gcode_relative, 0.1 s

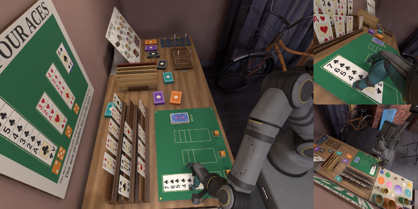R 457 53 859, 36 0 -93, 1 -100 0, 44, tips 13 1 105, 13 77 105, 5 36 62. Base. Camera 560 235 1524, 1 -64 -77, -100 4 -4

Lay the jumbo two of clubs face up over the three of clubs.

G91 G1 X18.4 Y-10.5 Z11.8 A0.0 B-5.5 C0.1 S40.1
M100 (index) 0.0 -2.0 0.0
